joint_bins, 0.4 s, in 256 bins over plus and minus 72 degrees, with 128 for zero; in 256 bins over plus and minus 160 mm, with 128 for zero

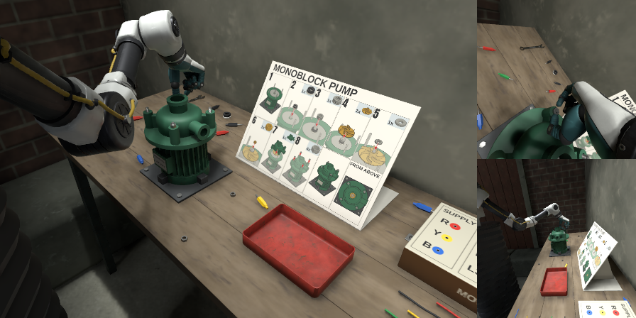R joints 34 13 73 -2 -78 22, 585 -379 193, -9 2 -100, 88 -46 -9, 9, tips 18 30 106, 18 64 107, 7 43 70, -10 41 60, -21 40 54. Torso joints 443. Base. Camera -301 -445 592, 82 -7 -57, -10 -100 -1

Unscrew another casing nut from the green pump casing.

145 116 94 85 112 203 10 127 128 128 128 122 128 128 128 130 128 127 131 128 129 131 128 128 128 128
